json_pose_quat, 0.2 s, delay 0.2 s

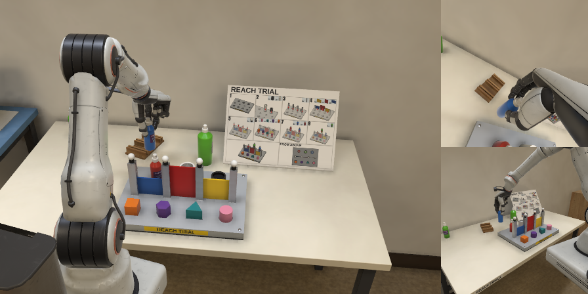R 711 190 939, 1 1 -100, 100 3 1, 30, tips 22 40 176, 35 90 178, 9 91 178, -15 61 79, -31 59 72. Base. Camera -462 -430 1736, 80 24 -56, 30 -95 2
{"arm": {"position": [0.711, 0.190, 0.939], "rotation": [0.002, 0.695, 0.719, 0.008], "gripper": 0.030, "thumb": [0.022, 0.040, 0.176], "index": [0.035, 0.090, 0.178], "middle": [0.009, 0.091, 0.178], "ring": [-0.015, 0.061, 0.079], "little": [-0.031, 0.059, 0.072]}, "base": [0.000, 0.000, 0.000]}

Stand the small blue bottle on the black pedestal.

{"arm": {"position": [0.699, 0.102, 0.959], "rotation": [-0.001, 0.650, 0.760, 0.007], "gripper": 0.015, "thumb": [0.025, 0.072, 0.165], "index": [0.032, 0.074, 0.173], "middle": [0.008, 0.074, 0.171], "little": [-0.030, 0.059, 0.072]}}
